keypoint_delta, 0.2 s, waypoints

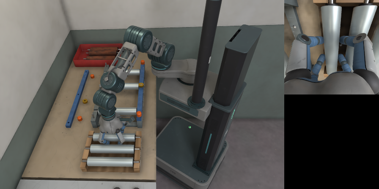R -181 893 609, 0 100 0, -74 0 -67, 62, tips 0 -40 158, 42 0 157, 0 40 158, -41 0 158. Base. Camera 933, -4 71 71, 100 5 0

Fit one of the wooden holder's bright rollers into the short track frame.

R500500500497499497504500502t500500499i495500500m500499499r502500500 B500500500
